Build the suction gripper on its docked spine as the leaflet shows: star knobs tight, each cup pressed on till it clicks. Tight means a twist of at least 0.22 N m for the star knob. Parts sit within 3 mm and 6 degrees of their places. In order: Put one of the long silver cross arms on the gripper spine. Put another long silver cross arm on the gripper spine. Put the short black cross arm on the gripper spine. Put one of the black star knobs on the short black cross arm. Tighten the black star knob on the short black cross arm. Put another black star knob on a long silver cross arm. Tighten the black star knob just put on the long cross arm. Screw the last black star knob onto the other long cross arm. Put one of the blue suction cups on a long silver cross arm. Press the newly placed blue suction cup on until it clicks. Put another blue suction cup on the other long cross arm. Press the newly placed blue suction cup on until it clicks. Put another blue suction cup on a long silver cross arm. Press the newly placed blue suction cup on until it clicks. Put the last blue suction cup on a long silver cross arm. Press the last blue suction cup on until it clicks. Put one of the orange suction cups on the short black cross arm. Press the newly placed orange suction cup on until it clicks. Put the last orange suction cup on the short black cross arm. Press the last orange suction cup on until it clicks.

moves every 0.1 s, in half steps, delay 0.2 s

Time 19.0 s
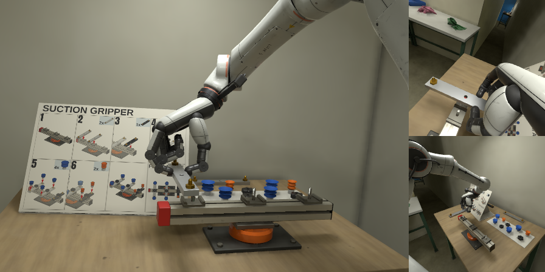C509 R490556446507595471403500478012t525543654i525588656m509564589r485561579l469559572e559456392

R536508504497500503500
R522512503497498503500
R510510500
R504502499
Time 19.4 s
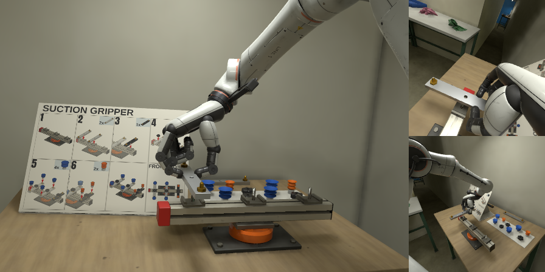C509 R496558446504595470403497477012t525543654i525588656m509564589r485561580l469559572e562455392

hold
hold
R500504498497502497500
R500512498495502497500
R500520500
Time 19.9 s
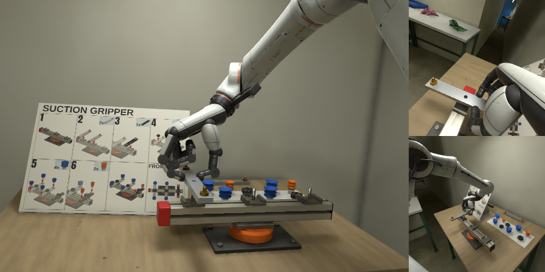C509 R496559447504595470403497477012t525543654i525588656m509564589r485561580l469559572e562456393

R500524500
R500528498
R500526498
R502516498
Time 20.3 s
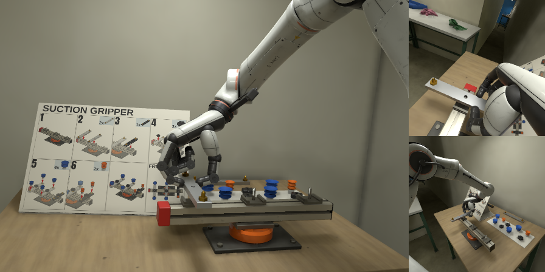C509 R496563447505594468403498478012t525543654i525588656m509564589r485561580l469559572e561458396

hold
hold
hold
R501498496512500503500t500511496i502490495
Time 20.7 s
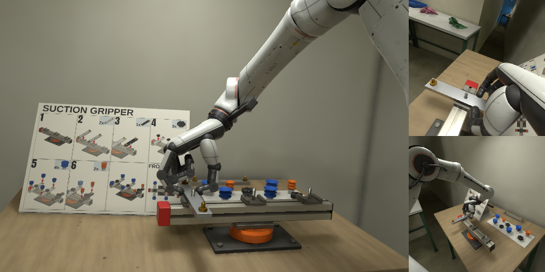C509 R496567447505594467403498478012t525542654i525588656m509564589r485561579l469559572e560459397

R501496496525500505500t500504499i501496499
R501496494530500504500t500499500i500501500
R501496494528500504500
R503496495530500504500t500498500i499502500
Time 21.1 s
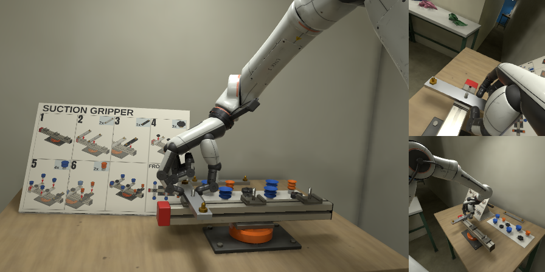C509 R496567447503597476403498478013t524542654i525588656m509564589r485561579l469559572e562455393

R503498495528500504500t500498500i499502500
R503498495516500503500t499494501i499507500m500499503r500499502l500499502
R502498498506500501500t499494500i499507500m500499508
R502498500t500497500m500497510r500497508l501497507
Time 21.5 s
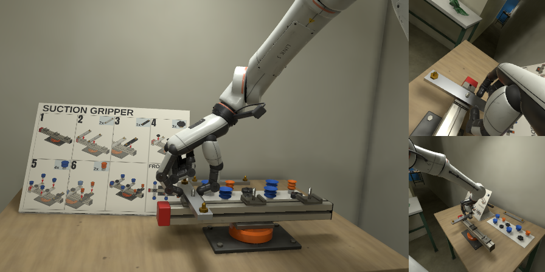C509 R496567447501600497403500478017t524540654i525591656m509564589r485561579l469559572e565448383

Rm500499510r500498505l501499504
Rm500500508l501498507
Rr501498505l501499506
R502494498m500500503
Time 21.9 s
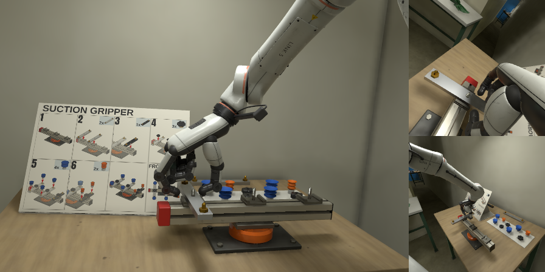C509 R496567447500600500403500478023t524535655i524597656m509561601r486558586l469557578e565448381

R502474498
R502450498r499500502
R506436493500506500500r499501502
R512430492500514500500l500500501
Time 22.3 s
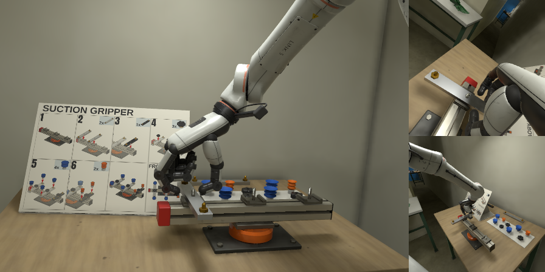C509 R496564447500600500403500478023t524535655i524598656m509562605r487556591l470556584e567446379

R522430513500520500500r500501502
R529434539500524500500t500498500i500503500
R535450567498528500500t496493508i498508508
R539468586498528500500t495490515i498509515
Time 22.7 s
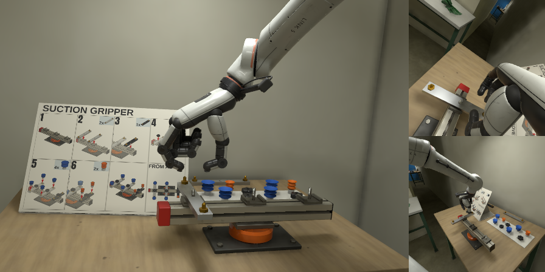C509 R499549449500600500401500489024t524535655i524598656m509562605r486557594l469556585e572442371

R536484598500528500500t497492515i499506513
R534496597502530498500t500492509i500504507
R534504599502530498500t501497504i500503503
R532508599502528500500
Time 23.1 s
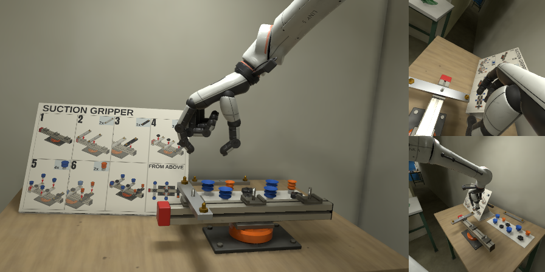C509 R507542468500600499401500511039t520524670i522608671m509562605r486557594l469556585e572445379

R530514598502528500500t501501500
R528518598504530499500t501502499
R528522600504530499500
R526526598504530499500t500499500
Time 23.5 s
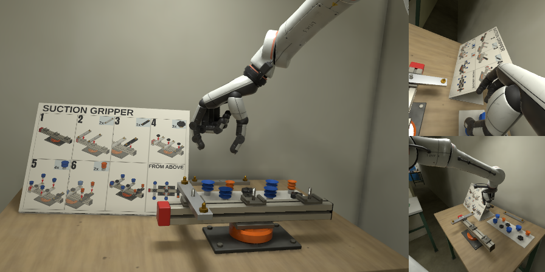C509 R513544487500600498405500530043t521522673i522611673m509562605r486557594l469556585e572450388

R524530597504530499500t500499500
R523534595504530501500
R521538594504530501500
R519542594504530499500
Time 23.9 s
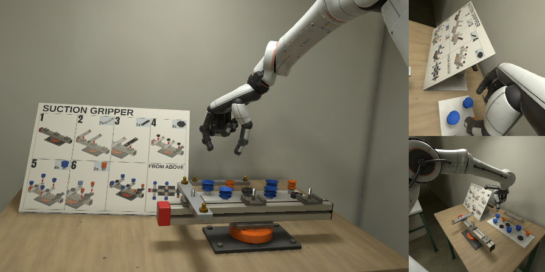C509 R519550509500600498414501551042t522523672i522611673m509562605r486557594l469556585e572459400

R517548592506530499500
R514554589506528499500
R509560582504528499500
R503564570504528499500
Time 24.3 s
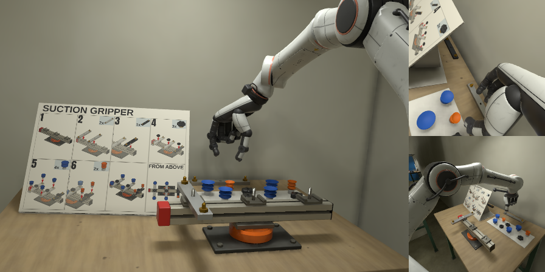C509 R524561532500600498430501571042t522523672i522611673m509562605r486557594l469556585e570477416

R499556551506522499500
R496540530506514499500
R496520511
R497506503
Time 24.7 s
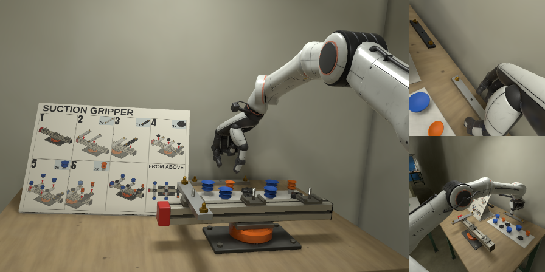C509 R526572546500600498443502582042t522523672i522611673m509562605r486557594l469556585e568489422

hold
hold
hold
hold
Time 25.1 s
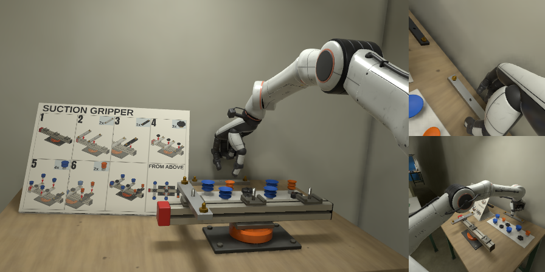C509 R526575548500600500445501584042t522523672i522611673m509562605r486557594l469556585e568491423

R498498498
R497496497
hold
hold
hold
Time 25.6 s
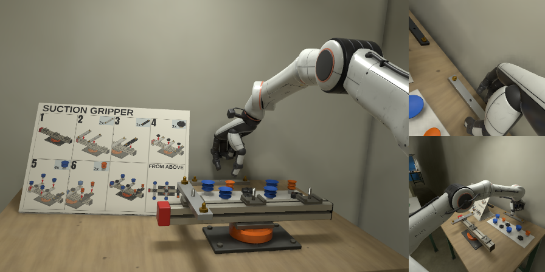C509 R525575548500600500445500584042t522523672i522611673m509562605r486557594l469556585e567491423

R503514505502502502500
R504530511503502503500
R506538511503500503500
R504536509
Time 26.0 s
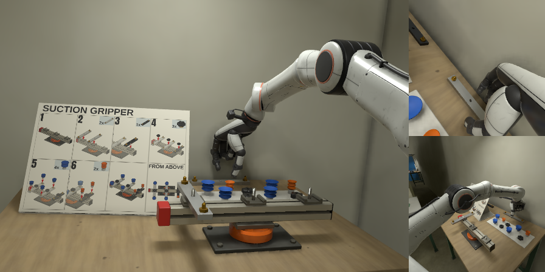C509 R525577549499600501446499584042t522523672i522611673m509562605r486557594l469556585e568492423

R502532502504500501500
R499524496502500500500
R501510486497500497500
R505500478493500494500
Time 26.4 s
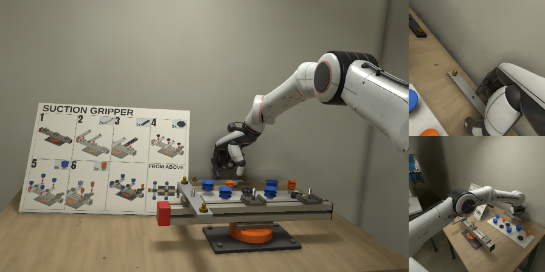C509 R526585551499600502446497584042t522523672i522611673m509562605r486557594l469556585e568496425

R505494475493500494500
R503494474491500494500i500498500
R503494474491500494500
R505494477491500494500
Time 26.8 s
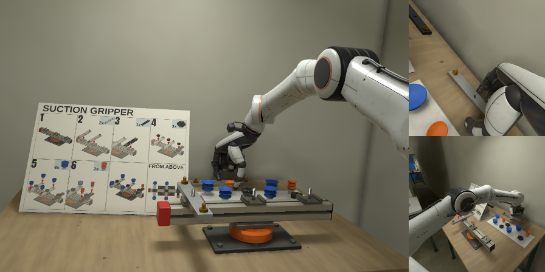C509 R527586546502600498446503584042t522523672i521612674m509562605r486557594l469556585e568495425

R505494485
hold
hold
hold
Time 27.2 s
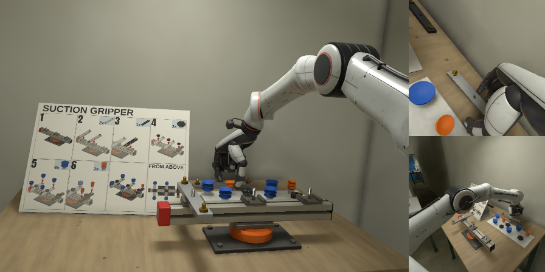C509 R527585543505600493446509584042t522523672i521611674m509562605r486557594l469556585e567493424

R500482502500502500500
R503468507502508500500t500501499
R508470510506518501500t501506492
R512484511508528502500t502512484
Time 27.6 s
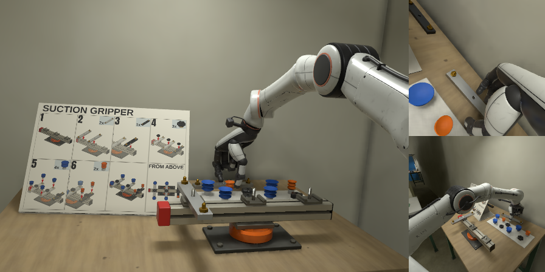C509 R528582544504600493448508585041t522523672i521610674m509562605r486557594l469556585e567492424

R514496511508532502500t501512494i501492498m500500499r500500498l501500498
R514500509508532502500t499496502i500498496m500501500r500500499l501500500
R513500507508528502500t500497496i501495486r500500501
R509498504506520501500t500498491i501493485m500500501r500500501
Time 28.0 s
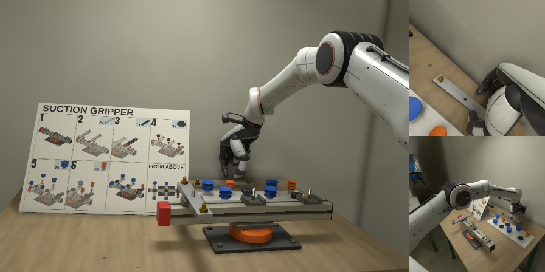C509 R530580546502600497466504594027t523536662i522605672m509562605r486557593l470556584e567488422

R503498503504510501500t501501492i501498491
Rt501502497i501498496
Rt500502499i500498499
Rt500503500
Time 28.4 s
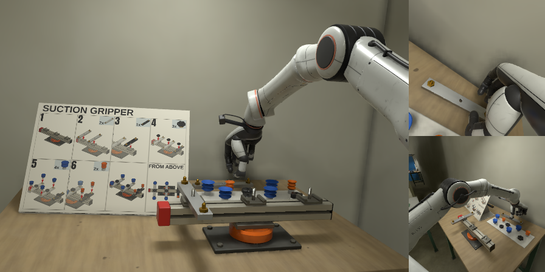C509 R532580548500600500478500598028t523532655i523601658m509562606r486557594l470556585e566485420

Rt500506498i501494498m500500498r500500498l500500498
R501500496t500501500i500499500m500500499r499500500l500500499
R502510498500496500500i500501500m500500501r500500501
R502524500500492500500m500500501r500500501l500500501
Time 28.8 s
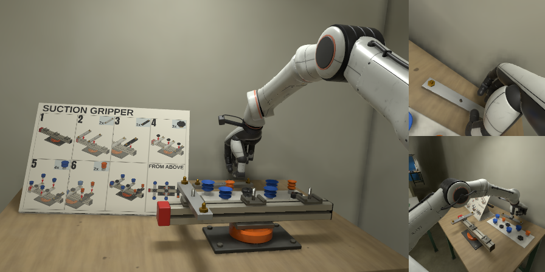C509 R532581548500600500478500598020t523537654i524596656m509562605r486557593l470556584e566485420

R502538500500492500500
R500542500500494500500
R500534500
R500520500
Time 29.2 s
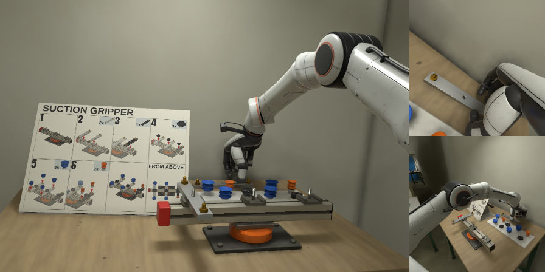C509 R532589548501600499473501596023t523535655i524598656m509562605r486557594l469556585e566490422

R500508498
R501504496
hold
Rt501505500i500499501
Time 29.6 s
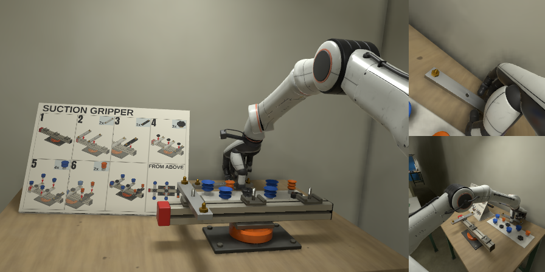C509 R532591549500600500473500596023t523535655i524597655m509562605r486557594l469556585e566491423

Rt501507500i500497501
Ri500496501
Ri500496501
Rt500496500i501496501
Ri501496501
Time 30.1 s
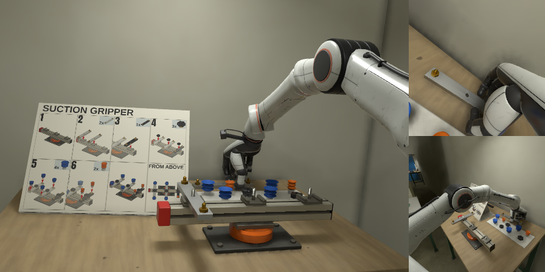C509 R532591549500600500473500596016t524541655i524595656m509562605r486557594l469556585e566491423

Ri501496501
Ri500496501
Rt500506499i500497499m500500499r500500499l501500499
Rt501515495i501490495m500500496r500501496l501500497
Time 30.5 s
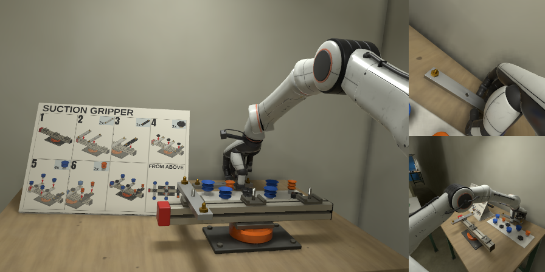C509 R532591549500600501473500596018t524537655i525590656m509562605r486557594l469556585e566491423

Rt502522492i503484491m500500495r500500496l501501496
Rt502520492i503483492m500500495r500500496l501501496
Rt502521492i503481492m500500495r500500496l501501496
Rm500500496r500500496
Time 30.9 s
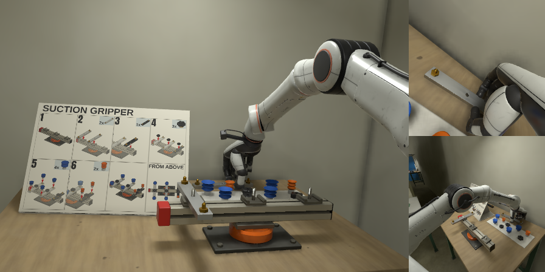C509 R532591549500600500473500596012t524542654i525588655m509562602r486557591l470556582e566491423

Ri504481491m500500496r500501496l500501497
Rm500500496r500501496l500501497
Rm500500496r500501496l500501497
R501502496500498502500t502519492i503482491m500500496r500501496l500501497
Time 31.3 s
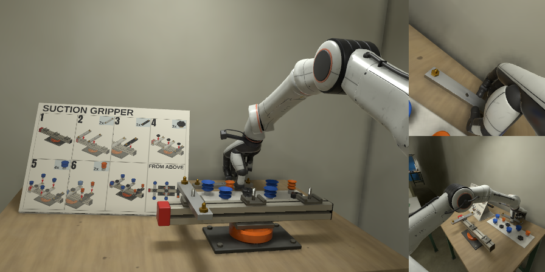C509 R532591549500600500473500596011t524543654i525588655m509562596r486557586l470557577e566491423

R501496496496498509500t502518492i502483492m500501497l500501497
R505488497492500517500t501516493i501484493m500501497r499502498l500501498
R506478499492500527500i501485493m500502498
R508468502491500533500t501515494r499502499
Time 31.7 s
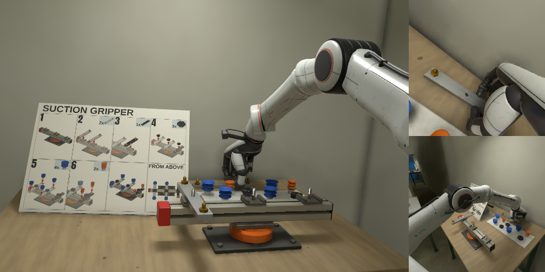C509 R532591549497600499472500596011t525543654i527588656m509562591r486558581l469559573e567491423

R508456502492494529500
R504442499493488523500t502514494
R501420488495478515500i503486493r500501499
R499406475498468508500
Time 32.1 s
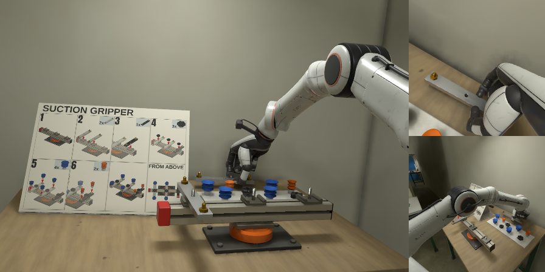C509 R532586548478597493470501595012t524543654i525588656m509564589r486560580l469559572e573493425

R496402460500464502500
R494410443500462502500
R492420431498462502500
R494430421498462502500
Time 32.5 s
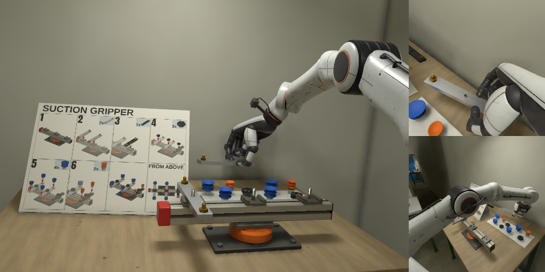C509 R531566542476596486448500585012t524543654i526589656m509564589r486561579l469559572e577487423

R492442412496462501500
R491450406496460501500
R490458404496460501500
R490466402496462501500
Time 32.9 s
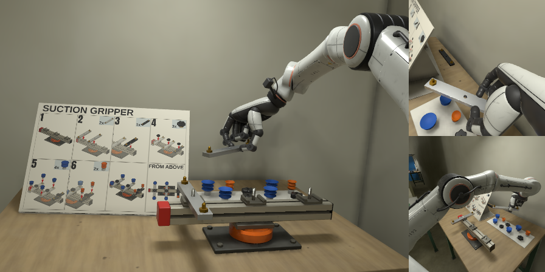C509 R530555527480596480429499570012t524543654i526589656m509564589r486561579l469559572e578478418

R491474398496462501500
R491478398496462501500
R489484397496460499500
R489490397494460499500
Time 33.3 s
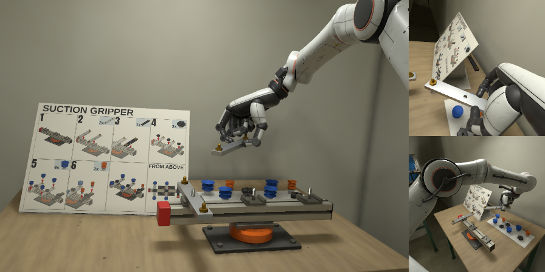C509 R528548503487596475410499544012t524543654i526589656m509564589r486561579l469559572e578464407

R490496396494462499500
R492498396496462499500
R489504397496462501500
R491510398494462499500
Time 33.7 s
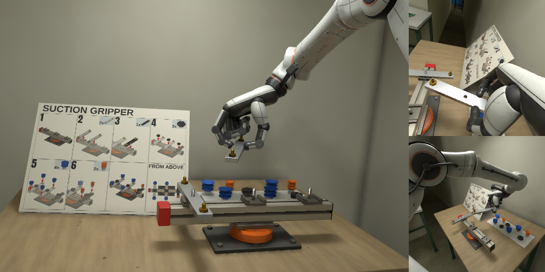C509 R527547484494596473402500520012t524543654i526589656m509564589r486561579l469559572e577459401

R490518404494464499500
R492526412496466499500
R495530438496472499500
R498526463496480499500
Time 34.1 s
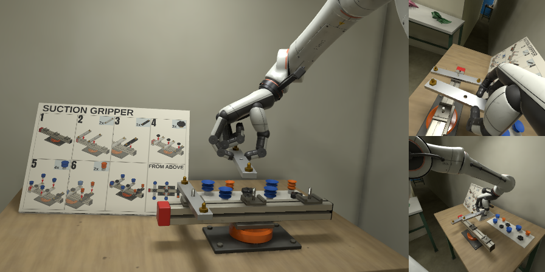C509 R525550463502596472400500493012t524543654i526589656m509564589r486561579l469559572e574453393

R499514484
hold
hold
hold
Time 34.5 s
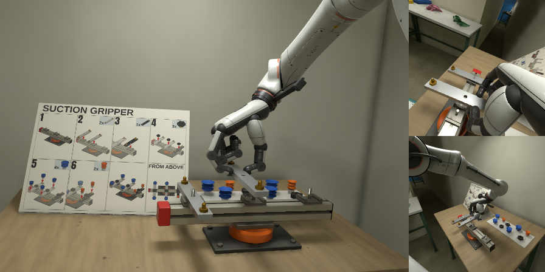C509 R524556454507596472403501478012t524543654i526589656m509564589r486561579l469559572e572453393

R520500500496502501500
R536502502493502503500
R536508504495502503500
R524512501496502501500
